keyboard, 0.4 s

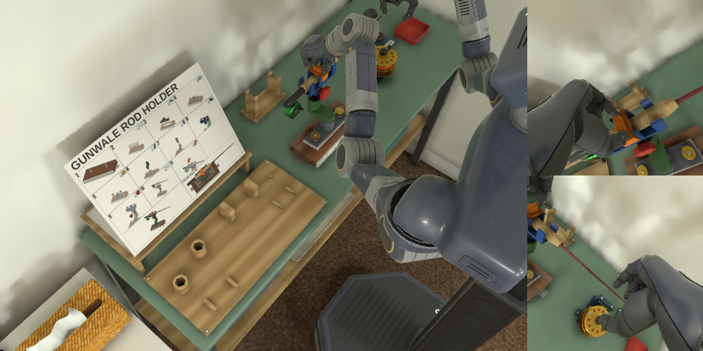R 365 929 1153, 0 100 0, -86 0 50, 28, tips 15 17 124, 15 77 125, 6 43 74, -10 40 66, -22 39 59. L 149 1003 1020, 3 100 4, 78 0 -63, 11, tips 16 -29 124, 15 -65 125, 6 -45 63, -10 -43 56, -22 -42 51. Base. Camera 1252, 0 83 55, 100 0 0

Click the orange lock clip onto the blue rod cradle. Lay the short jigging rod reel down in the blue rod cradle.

R> x1 L> r6 x11 thumb 0 7 4 index -1 -7 4
